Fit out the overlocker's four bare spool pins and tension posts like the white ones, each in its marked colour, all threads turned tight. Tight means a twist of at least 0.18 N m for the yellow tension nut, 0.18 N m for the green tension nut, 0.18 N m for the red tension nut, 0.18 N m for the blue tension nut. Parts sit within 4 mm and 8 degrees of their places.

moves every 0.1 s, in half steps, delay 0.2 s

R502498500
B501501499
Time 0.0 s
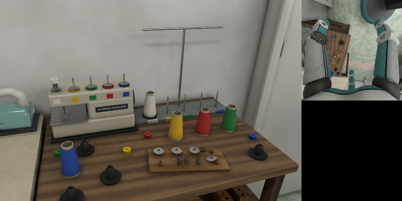C526 R645530416500600500462500408158t500410647i585472647m553573647r447573647l415472647e728435367

B503505496
B506511492
B509516488
B512521484
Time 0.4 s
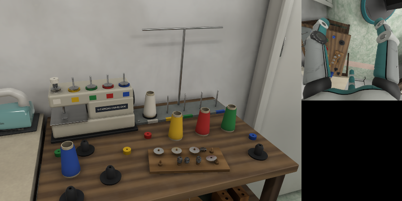C526 R644530416500600500461500408158t500410647i585472647m553573647r447573647l415472647e727435366

B516526480
B519531477
B521535473
B524539470
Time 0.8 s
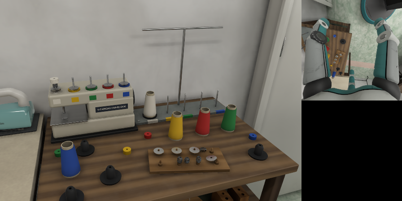C526 R639530415500600500456500410158t500410647i585472647m553573647r447573647l415472647e720435362

B526543467
B529547464
B531551461
B534554458
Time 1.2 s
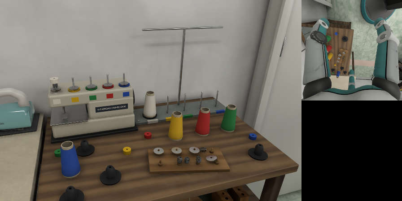C526 R629530414500600500448500414158t500410647i585472647m553573647r447573647l415472647e705435354

B535556456
B537558455
B538560454
B539562452
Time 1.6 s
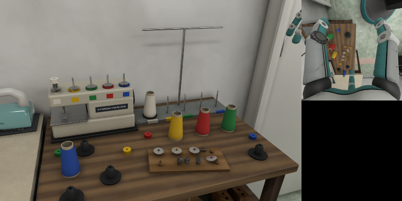C526 R615530414500600500438500422158t500410647i585472647m553573647r447573647l415472647e684435345

R502500500 B539563451
B540563451
B540564451
B541564450
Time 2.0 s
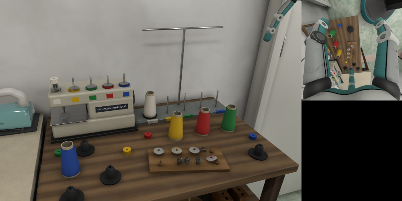C526 R599530417500600500427500431158t500410647i585472647m553573647r447573647l415472647e658435338

B540563450
B539562452
B538560453
B537559454
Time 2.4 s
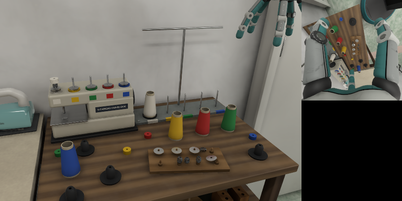C526 R582530422500600500417500444158t500410647i585472647m553573647r447573647l415472647e624435335

B536557456
B534554458
B532551461
B529548463
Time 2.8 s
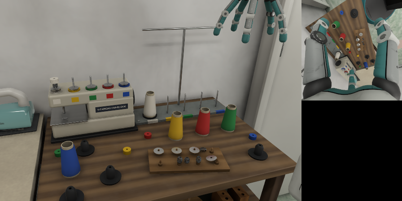C526 R570530428500600500411500454158t500410647i585472647m553573647r447573647l415472647e605435336

B527544466
B524540469
B522536472
B519532475
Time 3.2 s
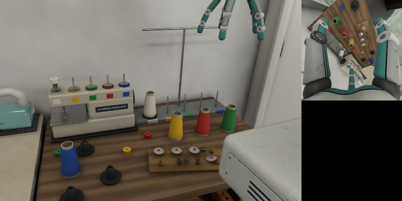C526 R560530434500600500407500464158t500410647i585472647m553573647r447573647l415472647e584435340

B516527479
B513522483
B510517487
B507512491
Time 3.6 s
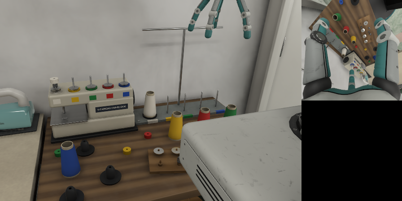C526 R554530439500600500404500471158t500410647i585472647m553573647r447573647l415472647e571435343

B504506495
hold
hold
hold
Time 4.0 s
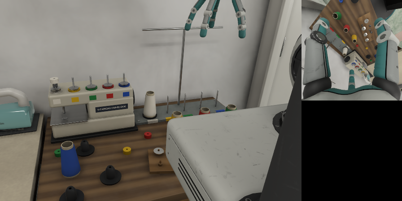C526 R552530441500600500404500473158t500410647i585472647m553573647r447573647l415472647e565435345

hold
hold
hold
hold
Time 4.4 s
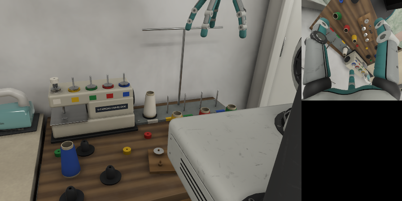C526 R553530441500600500404500473158t500410647i585472647m553573647r447573647l415472647e565435345

R483502484t500501500i499501500m499499500r501499500l501501500
R465508471t500505500i495502500m497496500r503496500l505502500
R453518463t500508500i492502500m495494500r505494500l508502500
R451528463t500510500i491503500m494492500r506492500l509503500
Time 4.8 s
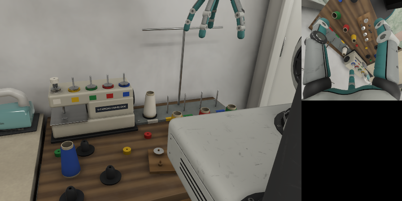C526 R550531439500600500404500473158t500411647i585473647m552572647r448572647l415473647e565435344

R451532463t500510500i491503500m494492500r506492500l509503500
R453534463t500508500i490503500m494491500r506491500l510503500
R453534463t500506500i490503500m494491500r506491500l510503500
R453536463t500505500i490503500m494491500r506491500l510503500
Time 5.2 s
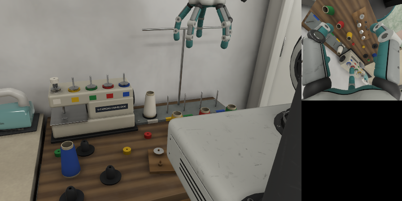C526 R539537431501600500404501473138t500423647i573476647m545562647r455562647l427476647e564434341

R455536464t500506500i490503500m494491500r506491500l510503500
R455536464t500507500i490503500m494491500r506491500l510503500
R455536466t500508500i490504500m493491500r507491500l510504500
R453536465t500508500i489504500m493491500r507491500l511504500
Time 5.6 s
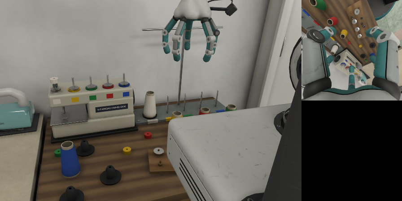C526 R529545424501600500404501473116t500431647i561480647m538552647r462552647l439480647e563434340

R455536464t500508500i489504500m493491500r507491500l511504500
R455536464t500508500i489503500m493491500r507491500l511503500
R455536466t500508500i489503500m493490500r507490500l511503500
R455536466t500509500i489504500m493490500r507490500l511504500
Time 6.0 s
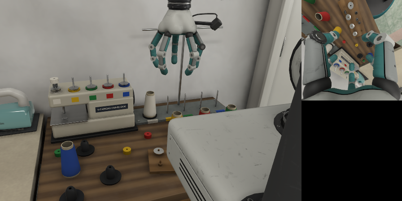C526 R519553417501600500404501473092t500440647i549484647m530541647r470541647l451484647e560435341

R455536464t500510500i488504500m493490500r507490500l512504500
R455536466t500511500i488504500m493490500r507490500l512504500
R455536466t500511499i488504499m493490499r507490499l512504499
R455536466t500511499i494502499m496495499r504495499l506502499
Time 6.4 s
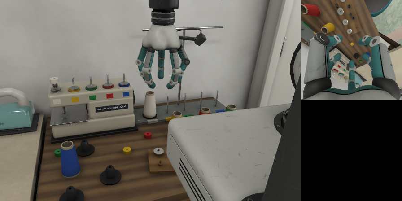C526 R508561409501600500404501473065t500452647i536488647m522530647r478530647l464488647e556436344

R455536464t500511500i494502500m497495500r503495500l506502500
R455536464t500512500
R455534464t500506500i499500500m499499500r501499500l501500500
R453534465t500508497i486504494m492489494r508489494l514504494
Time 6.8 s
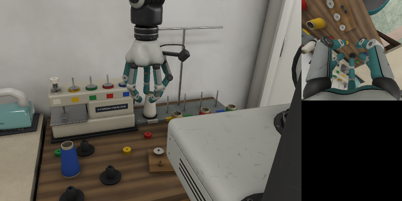C526 R498569402501600500404501473044t500466647i527491647m517522647r483522647l473491647e550437346

R453536465t500501500i499500500m499500500r501500500l501500500
R455536466t500501500i501500500m500501500r500501500l499500500
R455536466t500507498i493502497m496494497r505494497l507502497
R455536466t500500501i503499501m502502501r498502501l497499501
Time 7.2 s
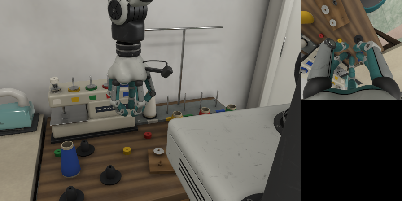C526 R488577394501600500404501473031t500473646i520493645m513517645r487517645l480493645e542440349

R455536464t500499500i500500501m501500500r499500500l500500501
R453534463t500498502i506498503m504506503r496506503l494498503
R453534465
R455536466
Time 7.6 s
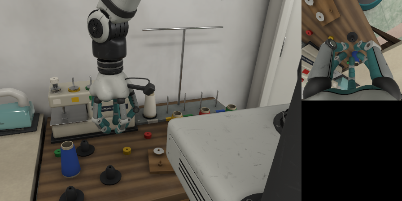C526 R476586386501600500404501473033t500473646i522493646m514519645r486519646l478493646e531445351

R455536466r499501500
R455536464i501500500l499500500
R455536464
R455536466
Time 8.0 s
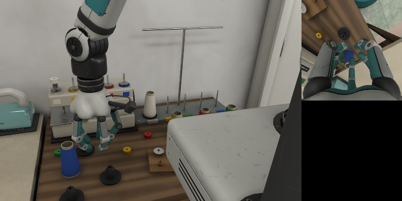C526 R467593380501600500404501473036t500474647i524492647m515521647r485521647l476492647e524449351

R455538466
R457538468
R463536470
R470532475
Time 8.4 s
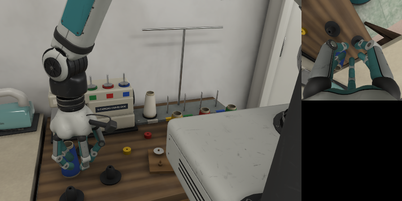C526 R457602373501600500404501473036t500474647i525492647m515521647r485521646l475492647e514455350

R485518487
R496504496
hold
hold
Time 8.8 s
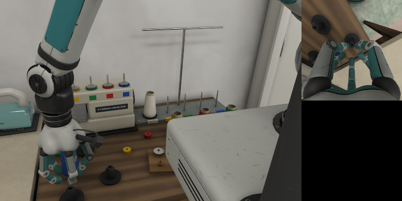C526 R451607369500600500404500473036t500474647i525492647m515521647r485521646l475492647e507461349

hold
hold
R504496498
hold
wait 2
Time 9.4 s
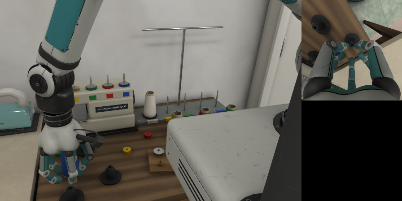C526 R452607369500600500404500473036t500474647i525492647m515521647r485521646l475492647e507461349

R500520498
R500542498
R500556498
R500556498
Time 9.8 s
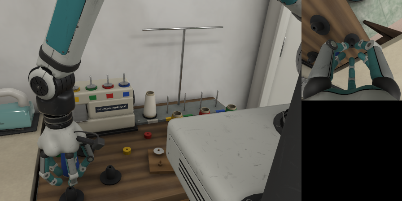C526 R452610369500600500404500473036t500474647i525492647m515521647r485521646l475492647e506462349

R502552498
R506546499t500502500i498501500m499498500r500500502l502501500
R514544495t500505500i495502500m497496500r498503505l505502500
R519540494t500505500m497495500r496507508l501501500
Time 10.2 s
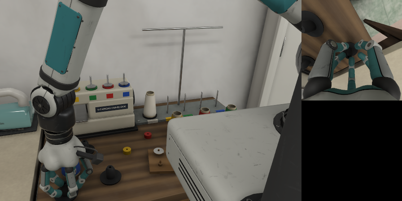C526 R450619369498600501404498473032t500474647i525492647m515521647r488516640l475492647e501469351

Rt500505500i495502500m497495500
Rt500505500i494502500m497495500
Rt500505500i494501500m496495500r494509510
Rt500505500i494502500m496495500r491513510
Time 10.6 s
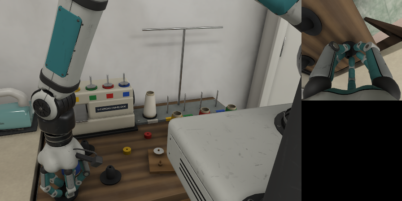C526 R449620369497600502404497473022t500480647i520494647m512516647r490514637l477489647e500470351

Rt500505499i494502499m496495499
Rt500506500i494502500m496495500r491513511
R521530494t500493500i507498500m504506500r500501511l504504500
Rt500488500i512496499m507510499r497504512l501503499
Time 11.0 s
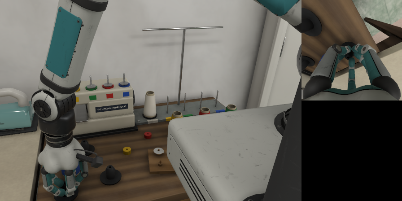C526 R449620369497600502404497473015t500486646i513496647m508511647r489515635l476490647e500470351

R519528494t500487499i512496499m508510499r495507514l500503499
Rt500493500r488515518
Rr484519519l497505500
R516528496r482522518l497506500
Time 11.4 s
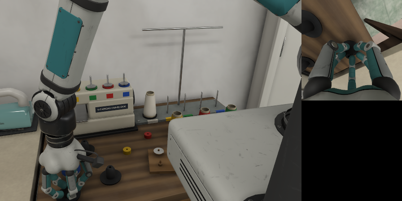C526 R450621369498600501404498473022t500475646i522493646m514519646r495508634l478488646e500470351

Rr480525517l498507500
R518522496r479527517
R518500496r477529517l500505500
R514474495r476530516
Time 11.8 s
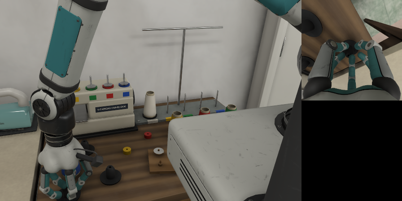C526 R450620369498600501404499473024t500474647i524492646m515521646r495507637l474492647e500470351

R508448499r476529513l502500499
R502440500r483522506l501497500
R502450500r504496497l501496500
R504472500r512486494
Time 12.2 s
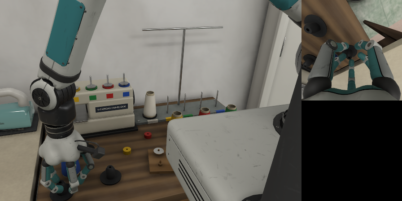C526 R451612368500600500404500473048t500474647i524492646m515521646r473535653l475495646e504465350

R504488500r513484494
hold
hold
R494486503500512500500
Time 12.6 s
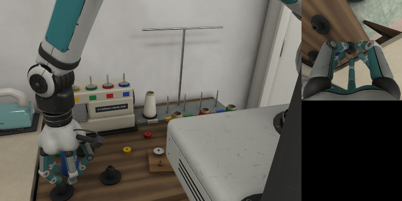C526 R452607369500600500404500473038t500474647i524492646m515521646r482524648l475492646e507461349

R485478509500526500500
R476484516500534500500
R470498519500534500500
R472512517500532500500
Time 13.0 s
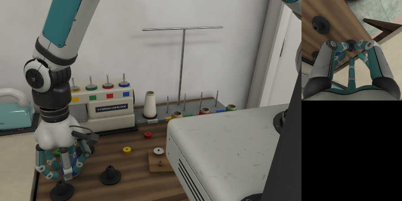C526 R448604370500600500401500488036t500474647i524492646m515521646r484522647l475492646e507461349

R479516514502528502500
R491512507502516502500
hold
R502498498500500500500
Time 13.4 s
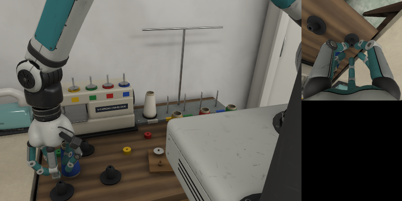C526 R444607374500600500400500507036t500474647i524492646m515521646r484522647l475492646e504465351

R502498498
hold
hold
hold
R502518498
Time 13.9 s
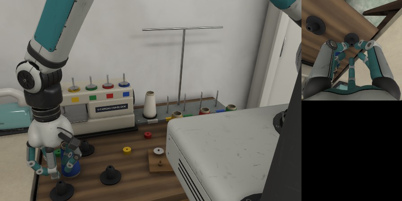C526 R443607374500600500400500507036t500474647i524492646m515521646r484522647l475492646e504465351

R502540498
R502556498
R502558500
R502554500
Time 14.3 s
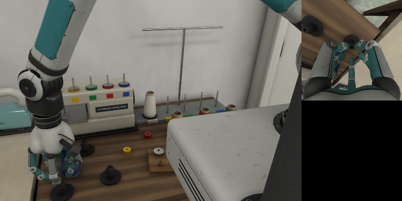C526 R444613374500600500400500507036t500474647i524492646m515521646r484522647l475492646e502468352

R502544498t500502500i499500500m499499500r502498499l501500500
R502524498t500505500i496501500m497496500r504495499l504501500
R504508498t500505500
Rt500505500i496501500m497496500r503496500l505502500
